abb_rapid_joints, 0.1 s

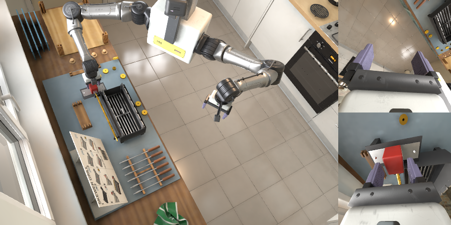R joints 79 64 -104 117 -106 71 0, 422 -324 991, 0 0 -100, -82 57 0, 58. L joints 149 61 -127 102 118 -101 34, 438 395 1392, 0 0 -100, 0 -100 0, 94. Torso joints 465. Base. Camera 1155 329 2454, -48 -9 -87, -45 88 16
T_ROB_R: MoveAbsJ [78.8,64.2,-104.1,116.5,-105.9,70.8,0.4], vmax, fine, tool0;
T_ROB_R: g_MoveTo 57.7;
T_ROB_L: MoveAbsJ [148.8,61.1,-127.2,101.6,118.1,-101.2,34.3], vmax, fine, tool0;
T_ROB_L: g_MoveTo 94.0;
Set_torso [465.5];
Set_base [0.0,0.0,0.0];

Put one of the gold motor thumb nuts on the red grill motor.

T_ROB_R: MoveAbsJ [82.1,65.1,-104.2,118.2,-103.4,73.0,0.4], vmax, fine, tool0;
T_ROB_L: MoveAbsJ [148.8,61.2,-127.2,101.6,118.1,-101.2,34.3], vmax, fine, tool0;
Set_base [-0.1,0.0,0.0];
